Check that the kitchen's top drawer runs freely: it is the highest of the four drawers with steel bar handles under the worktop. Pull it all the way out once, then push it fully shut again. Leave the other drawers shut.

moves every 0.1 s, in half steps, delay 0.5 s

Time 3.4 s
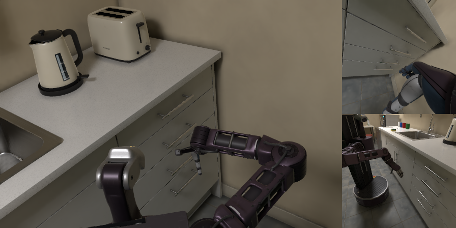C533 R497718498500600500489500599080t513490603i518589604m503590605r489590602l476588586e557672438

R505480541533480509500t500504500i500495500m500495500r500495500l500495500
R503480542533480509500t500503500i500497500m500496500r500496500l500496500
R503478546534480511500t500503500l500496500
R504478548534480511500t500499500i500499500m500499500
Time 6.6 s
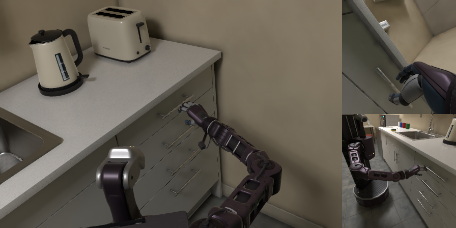C533 R489701548446546570463412529035t513516605i518563605m503563605r490564602l477566592e545695450

R467506523t500505500m500495500r500495500l500495500
R478512514t500505500i500495500m500495500r500495500l500495500
R484508509t500503500i500495500m500495500r500495500l500495500
R490506506t500504500i500495500m500495500r500495500l500495500
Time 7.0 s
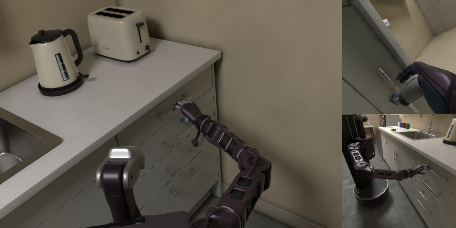C533 R482700553445546570463412529035t513516605i518563605m503563605r490564602l477565592e538695454

R493502504t500504500i500495500m500495500r500494500l500495500
R496502500t500504500i500495500m500495500r500494500l500495500
R497500499t500504500i500495500m500495500r500494500l500495500
Rt500504500i500495500m500495500r500494500l500495500
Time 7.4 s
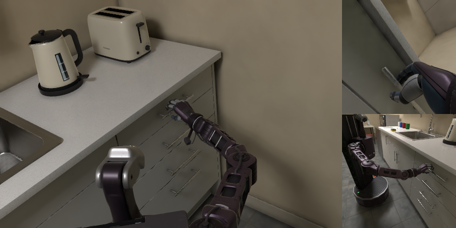C533 R476702558445546570463412529025t513521605i518559605m503558605r490558602l477560592e529694459

R497498499t500504500i500495500m500495500r500494500l500495500
Rt500504500i500495500m500495500r500494500l501500500
Rt500505500i500495500m500495500r500500499l501501500
Rt500505500i500494500m500495500
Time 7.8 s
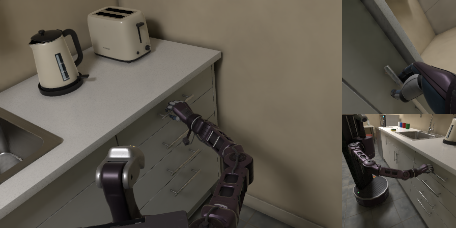C533 R475703558446546570463412529014t513526605i518553605m503553605r490552602l476554592e527694459

Rt500505500m500496500
Rt500503500i500497499m500499500r500499500l500499500
R505500493t501511495i499490496m500498498r500499500
R516502484t502521489i498484493m500495497r500497499l500498499
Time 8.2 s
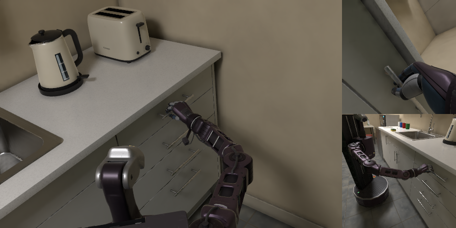C533 R475702559446546570463412529004t513530605i518547606m503547605r489546603l476551592e527694460

R536502470t504527484i498480490m501493496r501496498l500498499
R557502454t503524486i499479489
R576500439t503522487i501479489
R588498428t503521488i499480490r500496498
